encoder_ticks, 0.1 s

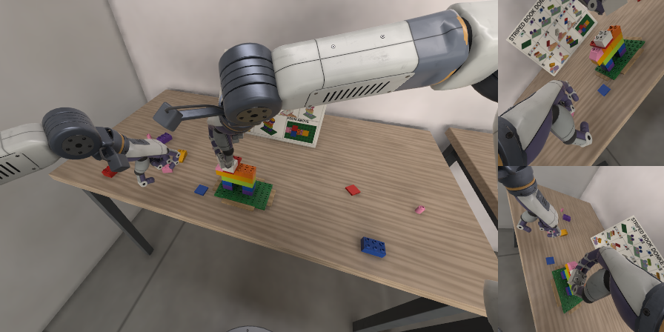R joints 119 21 -99 117 79 -70 79, 456 40 946, -1 0 -100, 93 37 -1, 26, tips 15 26 124, 24 67 125, 7 66 125, -10 41 58, -21 40 53. L joints 90 69 -89 120 82 -54 13, 498 219 841, 0 0 -100, -76 65 0, 30, tips 16 -16 107, 16 -78 108, 6 -44 74, -10 -40 66, -21 -39 59. Torso joints 533. Base. Head -2 46. Camera 130 -3 1246, 70 -2 -71, -3 -100 0
3399,2288,925,3377,2942,1249,2949,26,15,26,124,24,67,125,7,66,125,-10,41,58,-21,40,53,3068,2832,1034,3414,2982,1432,2199,30,16,-16,107,16,-78,108,6,-44,74,-10,-40,66,-21,-39,59,533,0,0,2048,2026,2567

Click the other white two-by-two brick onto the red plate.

3347,2348,951,3307,3002,1348,2634,11,18,56,113,22,52,120,5,51,119,-10,41,57,-21,40,52,3068,2832,1034,3413,2982,1432,2198,31,15,-16,107,16,-79,108,6,-44,74,-10,-41,65,-21,-39,59,533,0,0,2048,2025,2567
